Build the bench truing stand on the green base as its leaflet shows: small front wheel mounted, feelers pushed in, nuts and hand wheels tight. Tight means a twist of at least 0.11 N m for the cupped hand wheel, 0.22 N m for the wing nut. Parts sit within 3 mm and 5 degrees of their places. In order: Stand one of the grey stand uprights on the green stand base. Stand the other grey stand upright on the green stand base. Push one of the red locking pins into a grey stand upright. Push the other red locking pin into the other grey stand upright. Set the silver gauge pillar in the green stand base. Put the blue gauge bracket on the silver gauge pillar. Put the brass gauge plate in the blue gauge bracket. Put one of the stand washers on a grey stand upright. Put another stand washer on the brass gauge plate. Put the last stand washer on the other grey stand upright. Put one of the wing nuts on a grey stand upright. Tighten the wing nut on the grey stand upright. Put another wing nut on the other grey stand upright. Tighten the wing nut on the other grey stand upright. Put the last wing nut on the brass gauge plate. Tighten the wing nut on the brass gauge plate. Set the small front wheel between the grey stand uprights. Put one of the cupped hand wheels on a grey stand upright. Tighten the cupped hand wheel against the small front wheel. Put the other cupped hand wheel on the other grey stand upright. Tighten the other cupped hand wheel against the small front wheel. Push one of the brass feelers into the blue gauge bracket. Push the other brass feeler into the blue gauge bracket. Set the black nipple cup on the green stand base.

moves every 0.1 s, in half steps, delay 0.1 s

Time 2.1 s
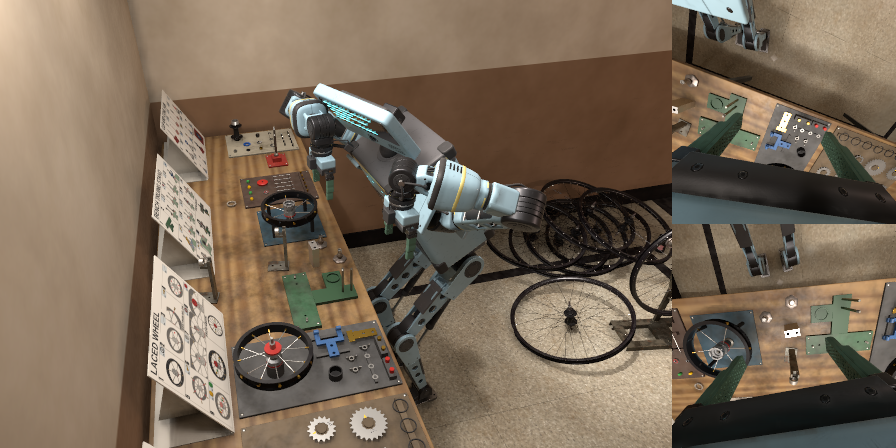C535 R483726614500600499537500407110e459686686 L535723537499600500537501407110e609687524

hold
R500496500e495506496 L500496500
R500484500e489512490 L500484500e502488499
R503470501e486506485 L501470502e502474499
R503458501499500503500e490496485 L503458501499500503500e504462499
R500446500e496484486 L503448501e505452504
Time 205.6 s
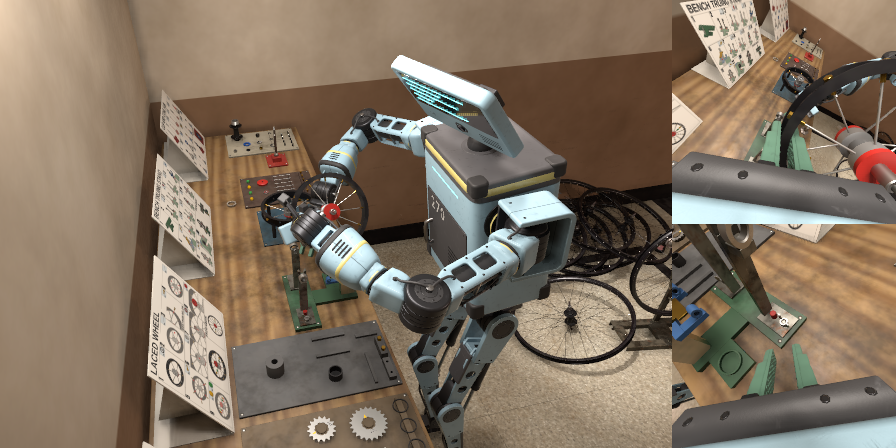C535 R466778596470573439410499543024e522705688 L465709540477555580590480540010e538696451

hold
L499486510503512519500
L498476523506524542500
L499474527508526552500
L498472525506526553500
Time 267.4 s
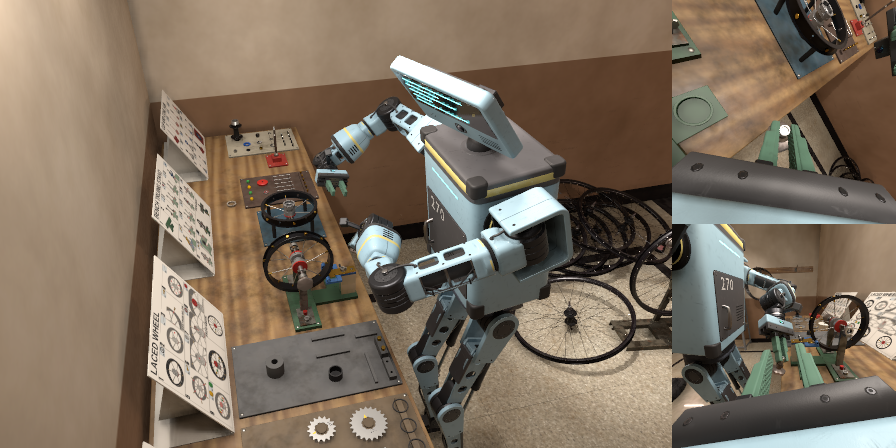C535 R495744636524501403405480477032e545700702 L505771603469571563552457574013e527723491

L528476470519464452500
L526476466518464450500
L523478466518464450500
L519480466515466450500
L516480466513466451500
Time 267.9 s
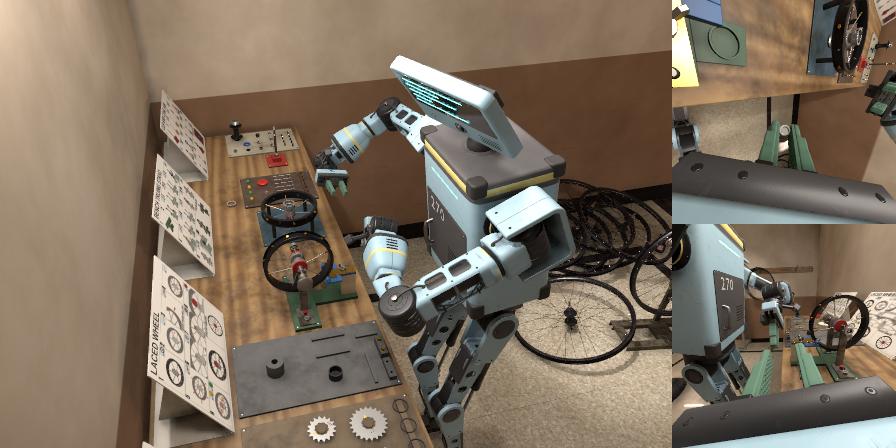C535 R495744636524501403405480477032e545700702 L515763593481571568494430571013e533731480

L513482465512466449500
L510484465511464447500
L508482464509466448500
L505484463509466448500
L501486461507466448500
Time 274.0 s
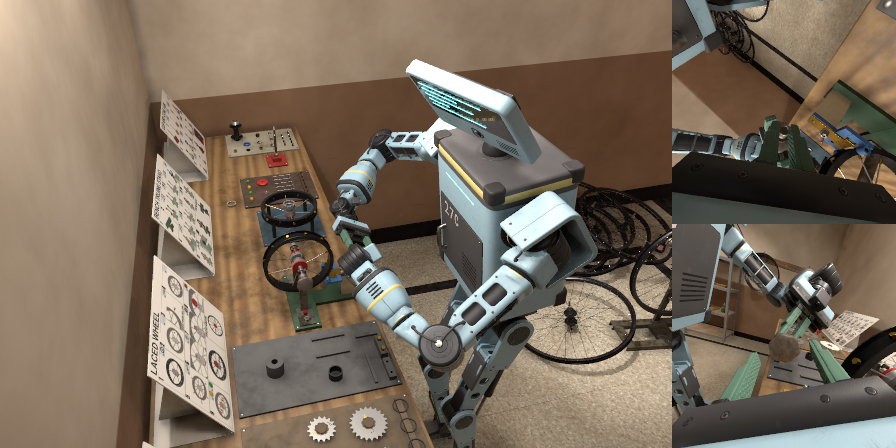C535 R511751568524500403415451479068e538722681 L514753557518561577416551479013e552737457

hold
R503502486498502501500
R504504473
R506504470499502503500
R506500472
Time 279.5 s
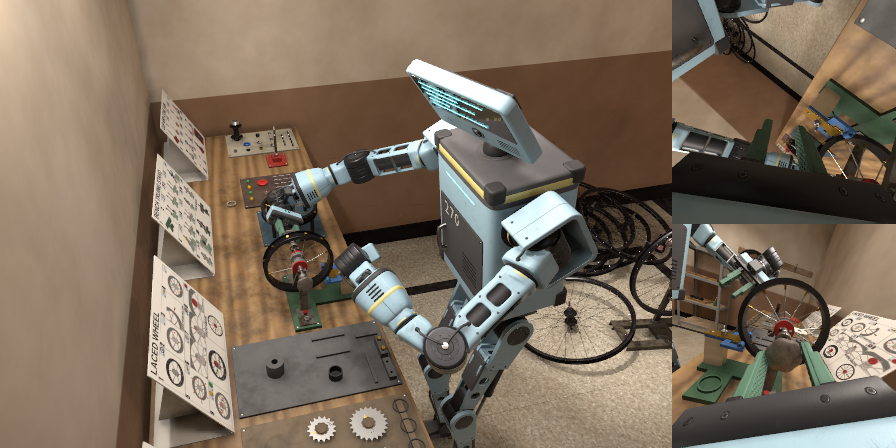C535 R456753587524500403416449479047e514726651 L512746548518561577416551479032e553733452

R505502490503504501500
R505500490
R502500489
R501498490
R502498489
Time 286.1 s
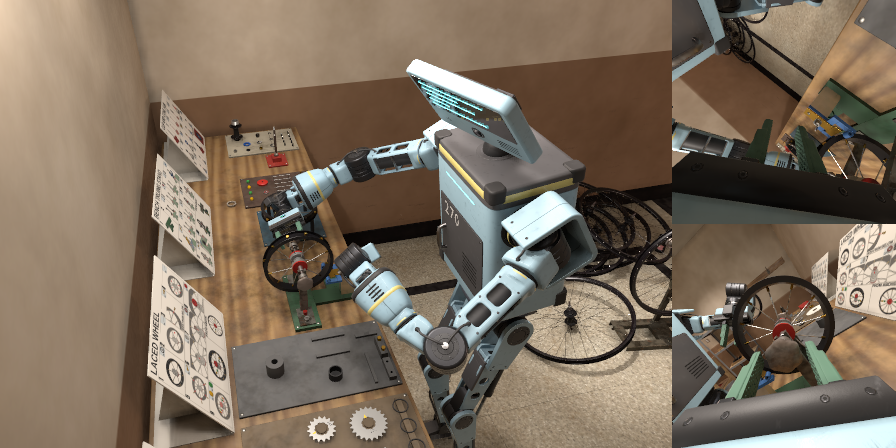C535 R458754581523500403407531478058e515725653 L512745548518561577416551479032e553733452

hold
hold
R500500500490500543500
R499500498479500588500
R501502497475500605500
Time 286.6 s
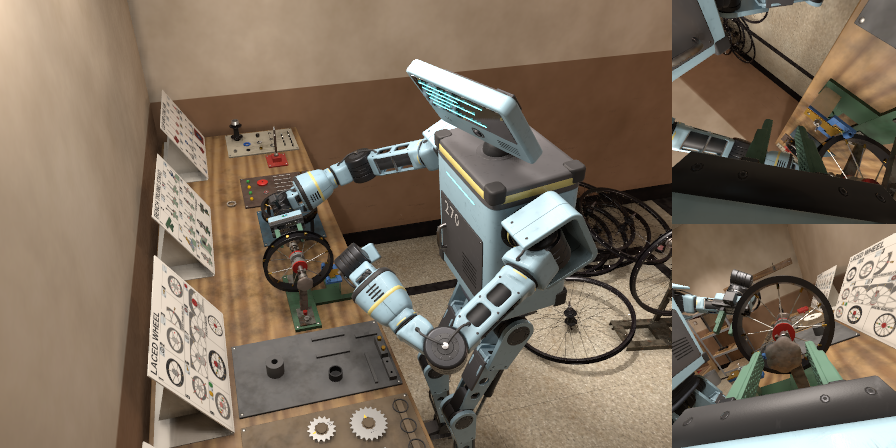C535 R458754581523500403403505477058e515726653 L512746548518561577416551479032e553733452

R500500500476502602500
R501500502483502583500e503504505
R500500500488500555480
R500498500498500511500
R500502500508500464500
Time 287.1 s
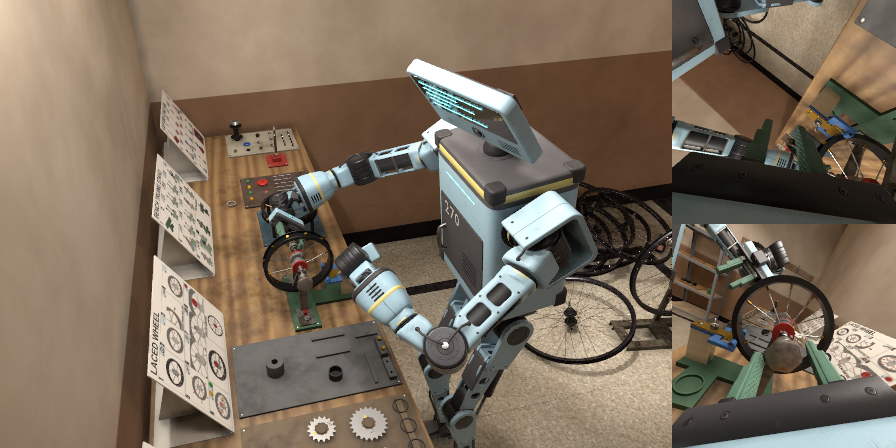C535 R457753581522500402424437483058e516729653 L512745548518561577416551479032e553733452

R500500500517500427500
R500500500521500405500
R500500500522500395500
R500500500524500394500
R500500500522500395500e491482501
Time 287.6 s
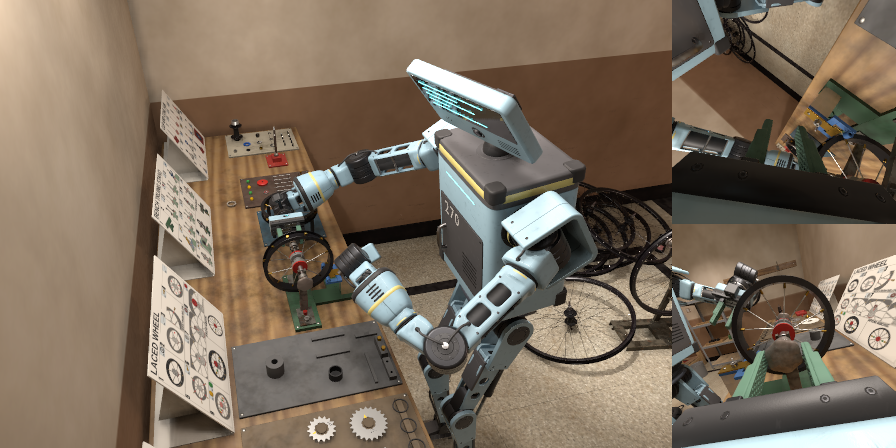C535 R458754581522500403403510478047e516727653 L512746548518561577416551479032e553733452

R500500500524500394500
R500500500525498395500
R500500500524498394500
R498500501524500394500
R498500501522500395500
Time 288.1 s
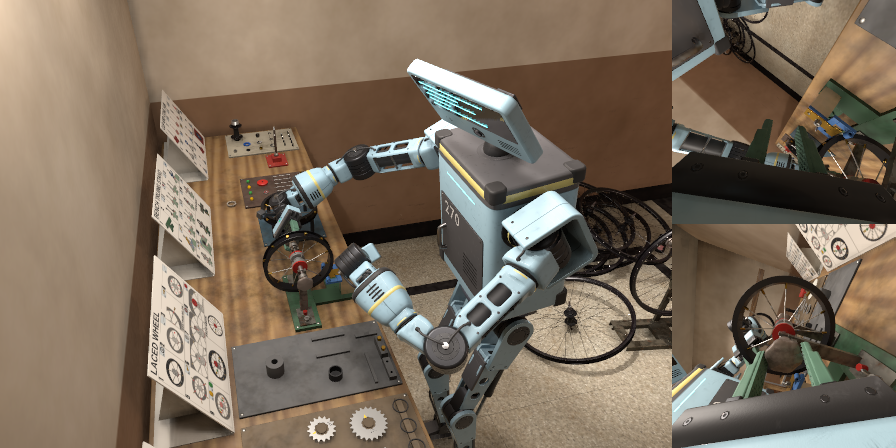C535 R458753581522500402449585488047e514723653 L512746548518561577416551479032e553733452

R498500501522500395500
R498502501522500395500e490484495
R498502501521500393500
R498502501521500393500
R498502501521500393500
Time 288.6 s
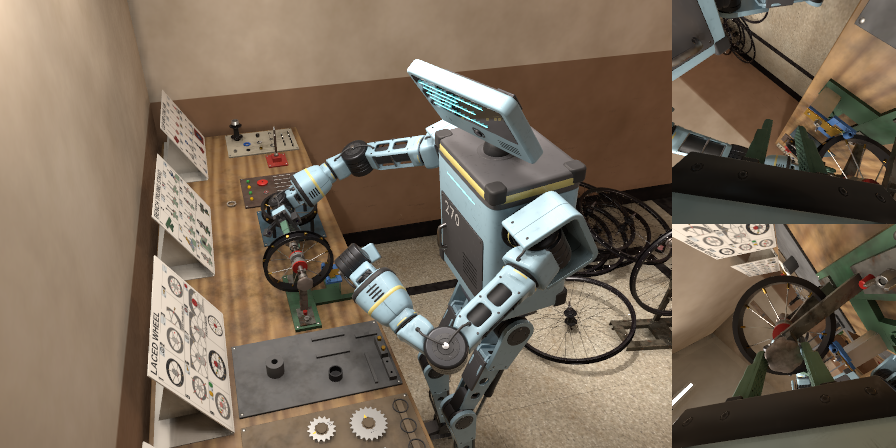C535 R458753581523500403552585512047e512719653 L512746548518561577416551479032e553733452

R498502501523500392500
R498502501524502394500
R500502500522502395500e493484497
R500502500524500394500
R500502500524500394500
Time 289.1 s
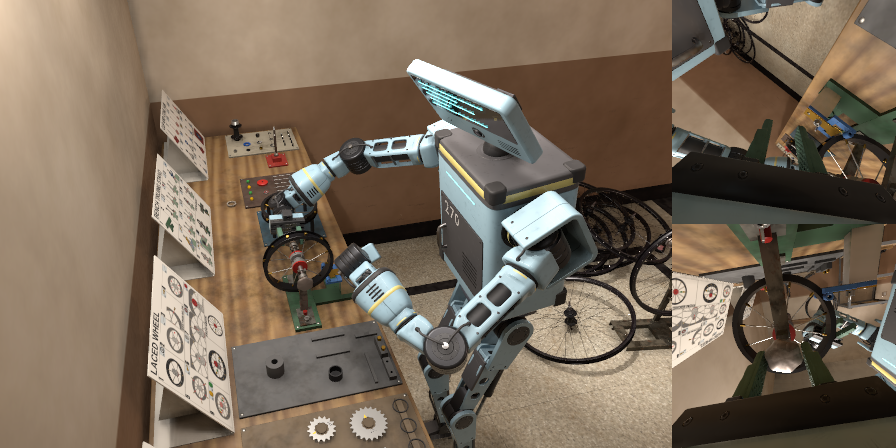C535 R458753581523499403597499523047e511716652 L512745548518561577416551479032e553733452

R500502500524500394500
R500502500524500394500
R500502500524498394500
R500502500522498399500
R500502500517498417500e493488493
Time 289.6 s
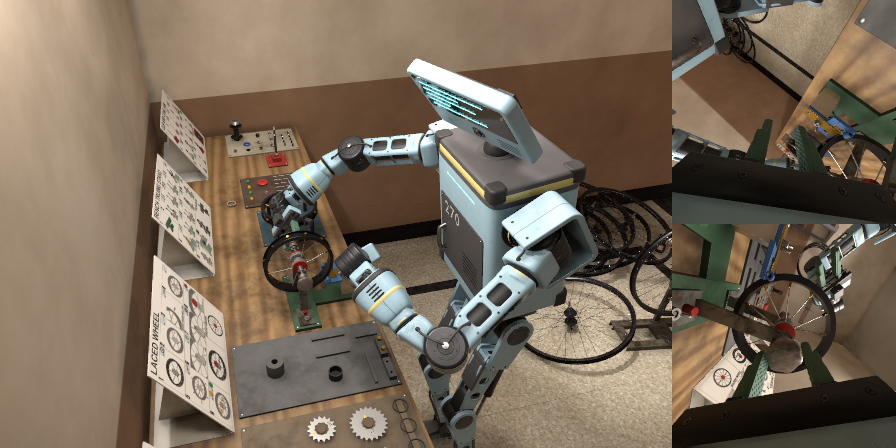C535 R458753581522499402558419513047e509713651 L512746548518561577416551479032e553733452

R501502502512498442511
R501502502502498489500
R500500500491498534500
R501498497483500573500
R502500499477500596500
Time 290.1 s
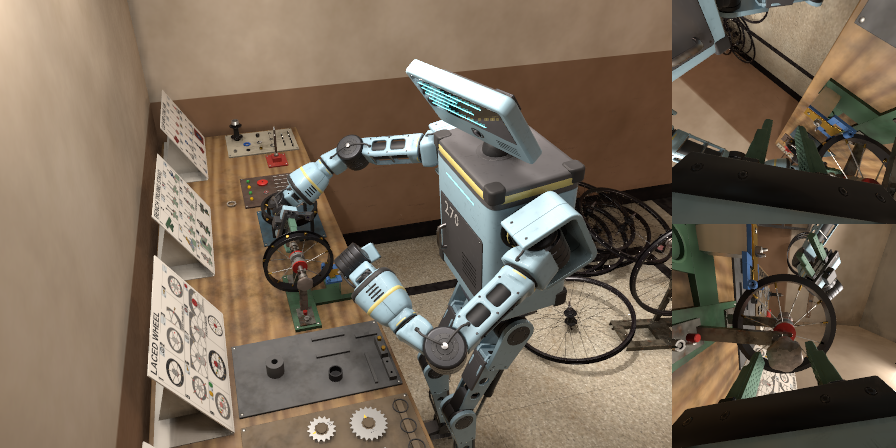C535 R457754581522500403531405507058e508712650 L512745549518561577416551479032e553733452

R501500502475500605500
R500500500476500606500e505508504
R500500500478502605500
R500500500476502606500
R500502500476500606500
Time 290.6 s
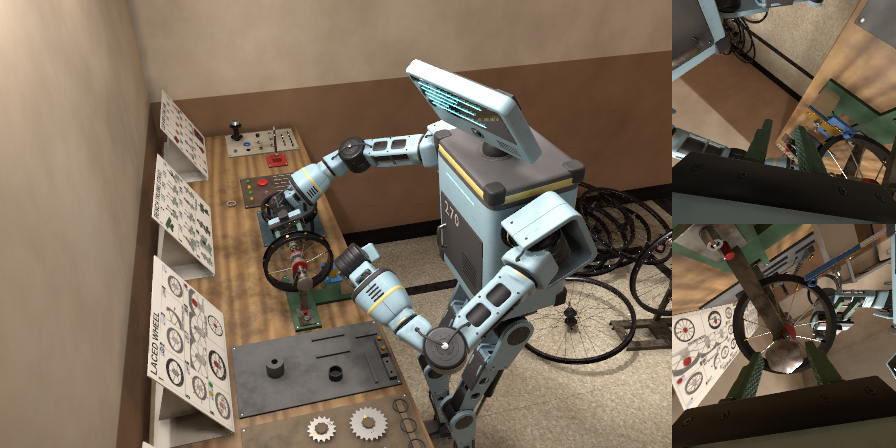C535 R458753581522500403594473522058e510715652 L512746548518561577416551479032e553733452

R500500500476500606500e504508499
R500500500478500605500
R500500500478500605500
R500502500475502605500
R500500500477502596500
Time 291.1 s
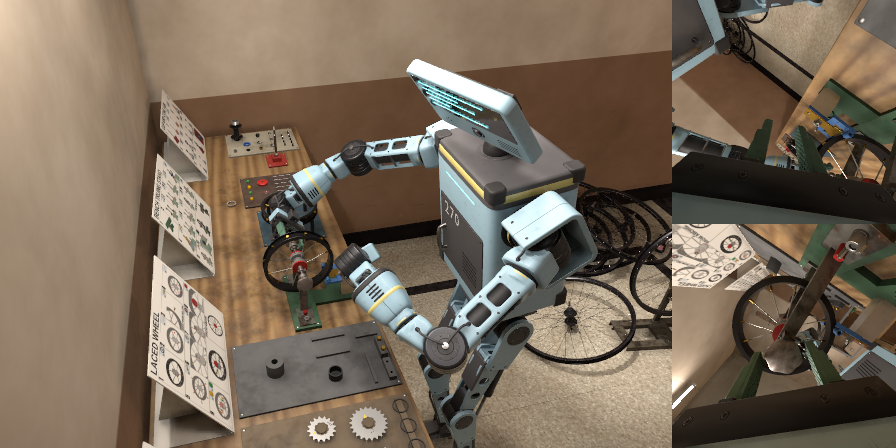C535 R458754581523500403571568517058e512718652 L512746548518561577416551479032e553733452

R500500500487500561500
R500500500495500522500
hold
R500500500
R500498500499500506500
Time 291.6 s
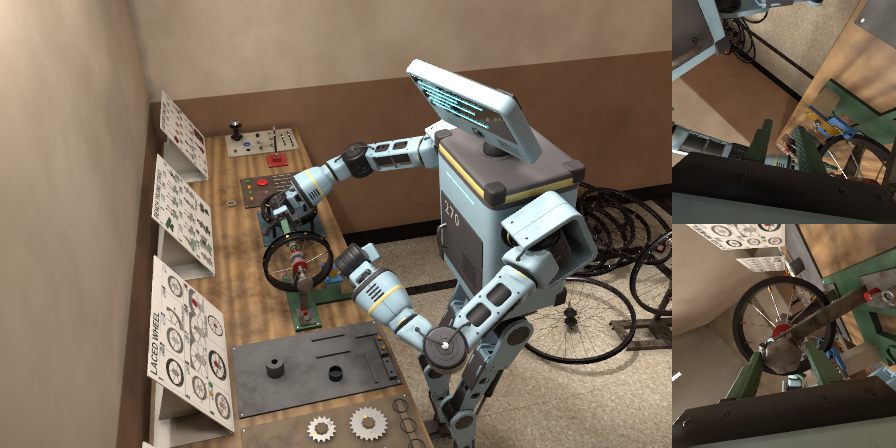C535 R458754581522500403532594507058e513721653 L512746548518561577416551479032e553733452

R498498501490500543500
R498500501481500584500e501506497
R500500500479500602500
R500500500478500605500
R500502500476500606500
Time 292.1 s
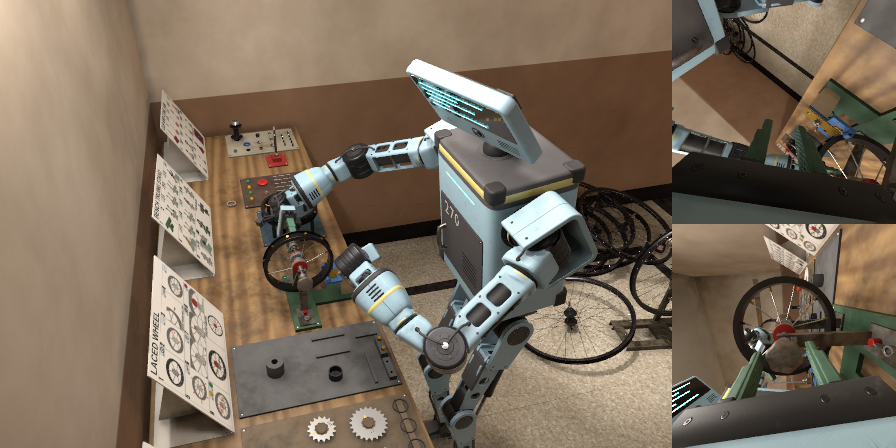C535 R457753581523500403481598495058e513722653 L512746548518561577416551479032e553733452

R500500500475500605500
R500500500475500605500
R500500500476500606500e504508499
R500500500476500606500
R500500500476500606500
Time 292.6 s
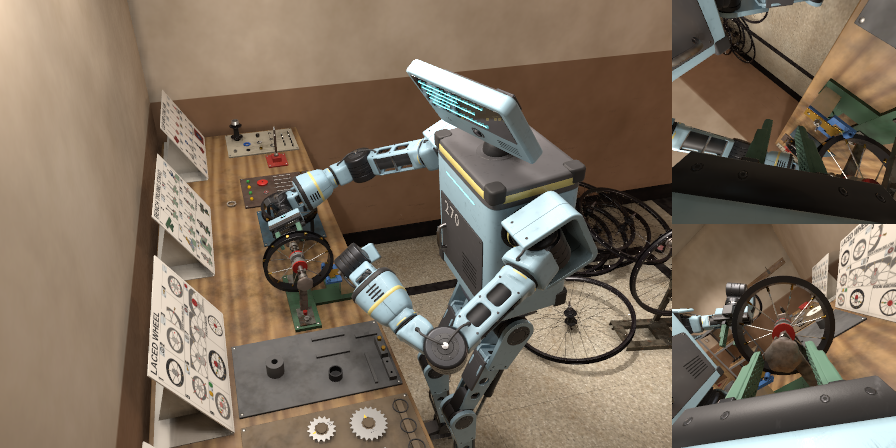C535 R458753581523500403409535479058e515726653 L512746548518561577416551479032e553733452

R500502500476500606500
R500498500476500602500
R500500500480500582500e502506499
R500500500487500556480
R500500500498500511500
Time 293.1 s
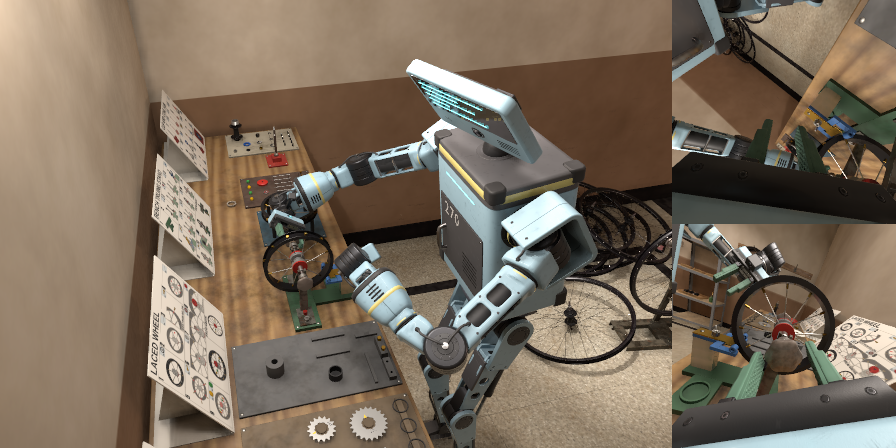C535 R458754581523499403422440482058e516729652 L512746548518561577416551479032e553733452

R500500500509500466500
R500498500517500427500
R500498500521500405500
R499498498523500396500
R499498498524500394500
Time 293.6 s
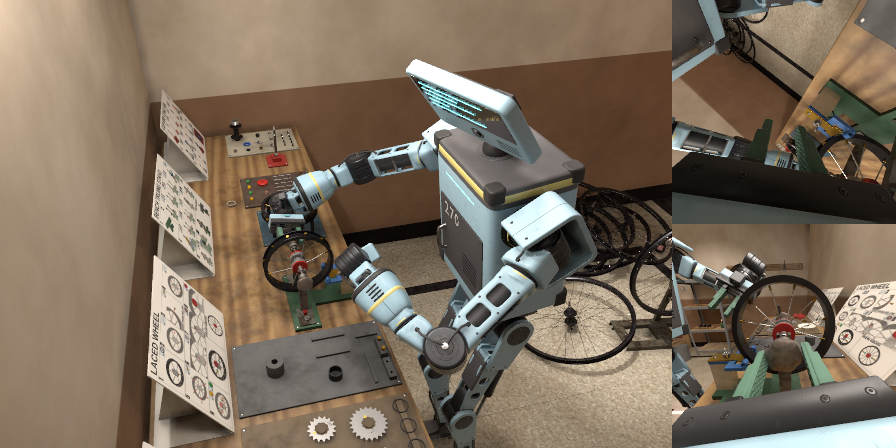C535 R458754581523500403403490477047e516728653 L512746548518561577416551479032e553733452

R499498498524500394500e493482500
R499498498524500394500
R497498499522500395500
R497498499522500395500
R497500499524500394500
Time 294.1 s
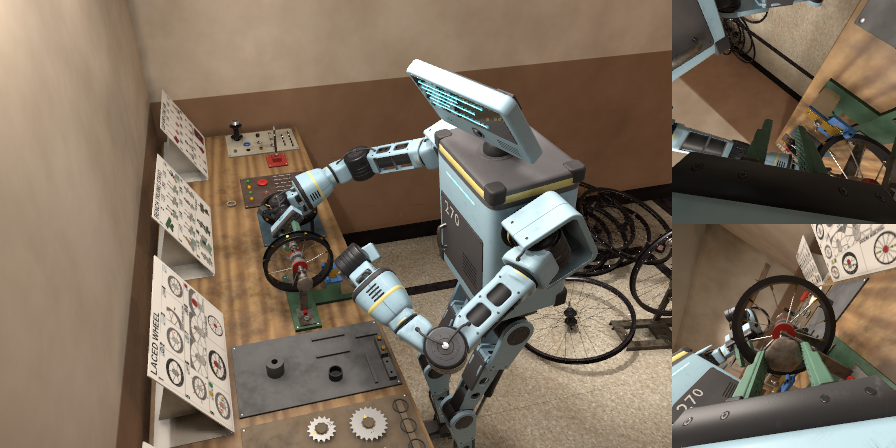C535 R458753581523500403441579486047e514724653 L512745548518561577416551479032e553733452

R497500499524500394500e492484498
R497500499522500395500
R497500499524500394500
R497500499524500394500
R497500499522500395500
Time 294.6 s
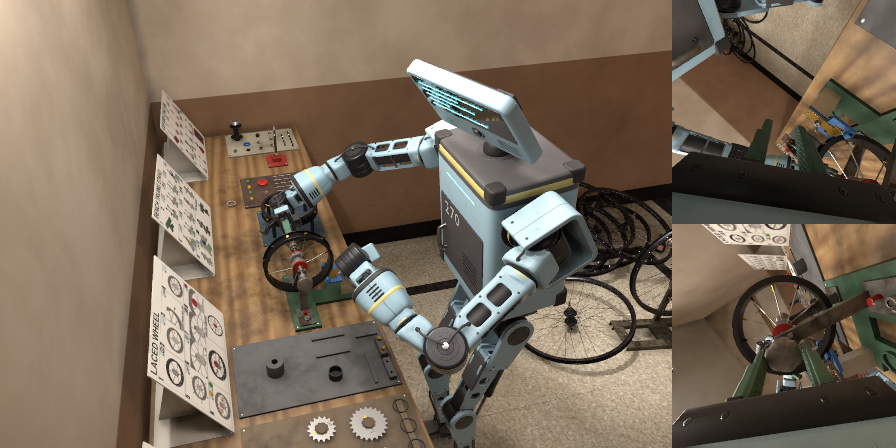C535 R458753581523500403525597506047e513720653 L512746548518561577416551479032e553733452

R497500499522500395500e491486494
R497500499524500394500
R497500499524500394500
R497502499524502394500
R499502498524500394500
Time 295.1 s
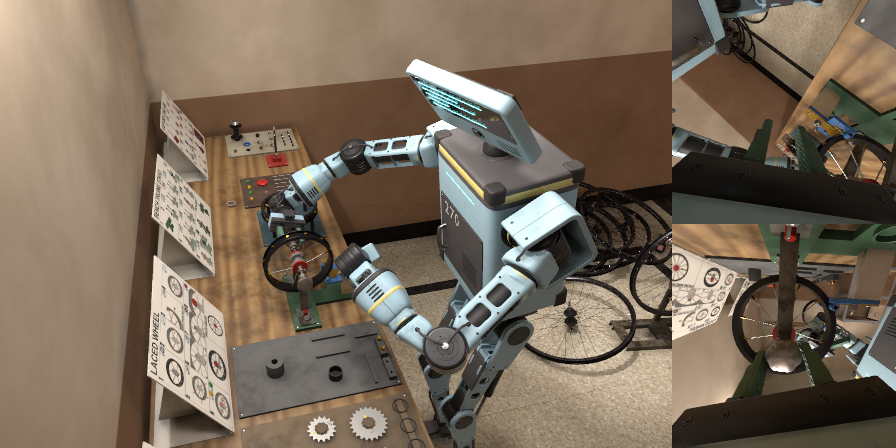C535 R458753581523500403593529522047e511717652 L512746548518561577416551479032e553733452

R499502498524500394500e493486493
R499502498524500394500
R499502498524500394500
R500502500525500395500
R500502500524500398500e493486493
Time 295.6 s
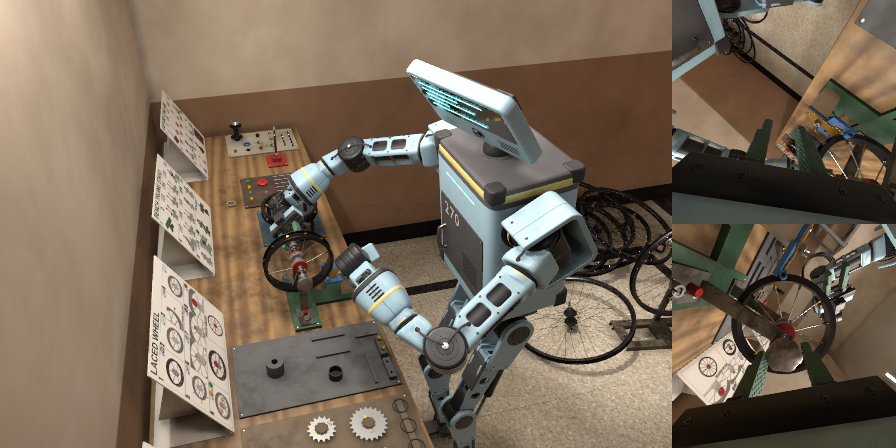C535 R458753580523499403565426516047e509714651 L512746548518561577416551479032e553733452

R500500500517500417500
R500500500512500445511
R500500500502500489500
R500500500491498534500
R500500500484500570500
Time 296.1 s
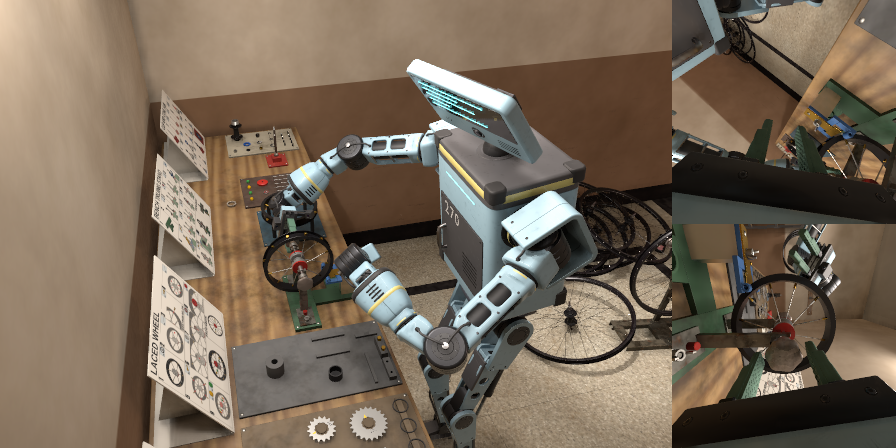C535 R457753580522500403526404506058e508712650 L512746548518561577416551479032e553733452

R502502499479500595500
R500500500476500606500e503508505
R500500500478500598500
R500498500486502562500
R500498500495502522500
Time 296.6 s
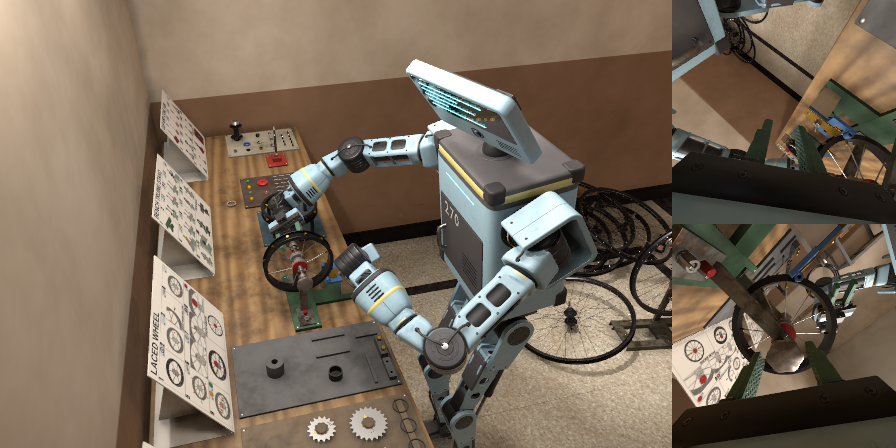C535 R458754580523499403585452520058e509715651 L512746549518561577416551479032e553733452

hold
R500502500
R500502500499500506500
R500502500490498543500
R501502502481498584500
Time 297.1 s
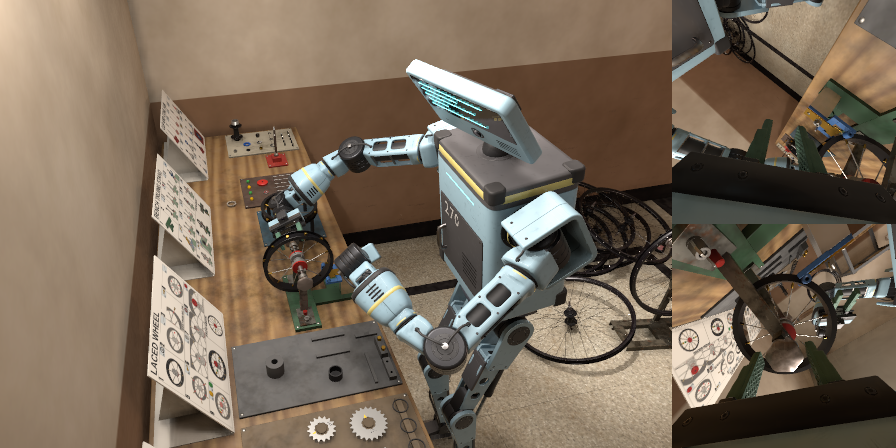C535 R458753580522499403592467521058e510715652 L512746548518561577416551479032e553733452

R500502500478500601500e506508501
R500500500477502604500
R500500500476502606500
R500502500476500606500
R500500500476500606500
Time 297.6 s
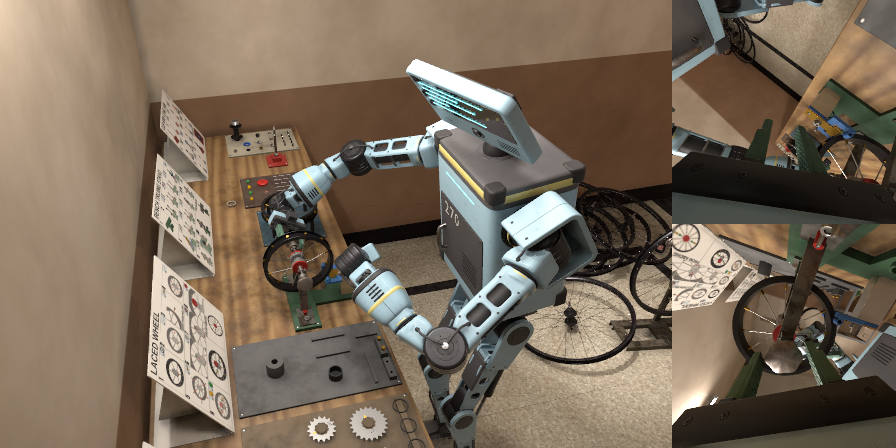C535 R458754580523500403578560518058e511718652 L512746548518561577416551479032e553733452

R500500500476500606500e506508501
R500500500476500606500
R500498500475500605500
R500502500475500605500
R500500500475500607500
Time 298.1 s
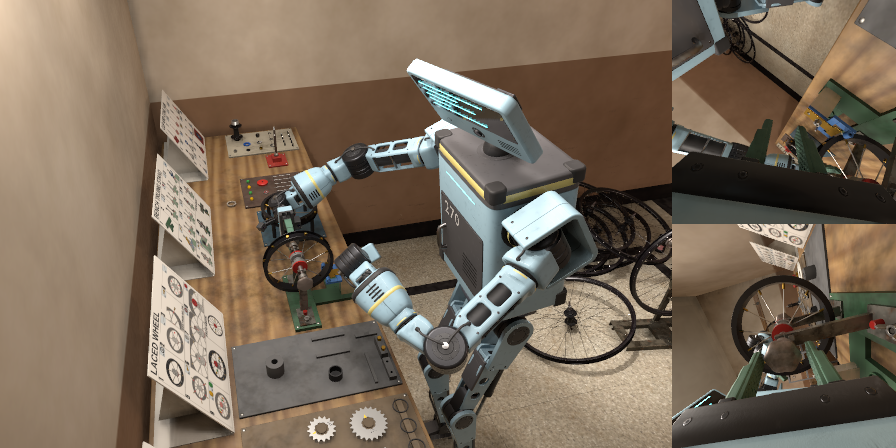C535 R458754580523500403491600498058e513721652 L512746548518561577416551479032e553733452

R500500500475500605500e504508502
R500500500475500605500
R500500500475500605500
R500498500476500606500
R500500500475500605500
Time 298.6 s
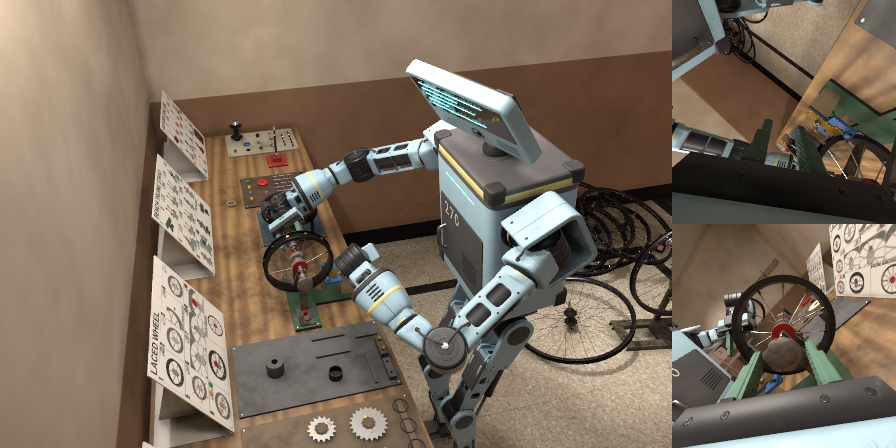C535 R458754580523500403413544479058e514725653 L512745548518561577416551479032e553733452

R500500500475500605500
R500502500475500605500e504508499
R500500500476500602500
R500500500481500584500
R500500500487500556480
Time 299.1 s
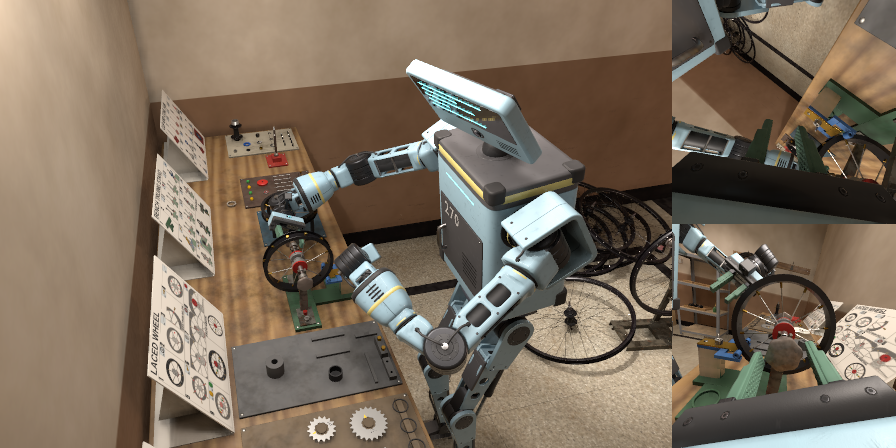C535 R458754580523500403416450480058e516728652 L512746548518561577416551479032e553733452

R500498500497500509500
R500500500509500466500
R502500499518500429500
R502500499523500404500
R500500500525500395500e493482500
